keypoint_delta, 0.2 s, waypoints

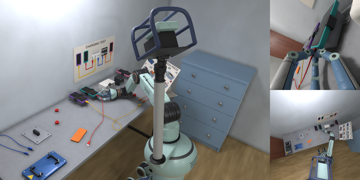R -181 1030 1570, -94 7 -34, 7 100 2, 1, tips 0 -11 145, 2 5 142, -7 5 145. Base. Camera 1072, 6 51 86, 99 -11 0

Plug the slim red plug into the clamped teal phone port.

R502500498500505502500496502t500499500i500499500m501500500 B500500500
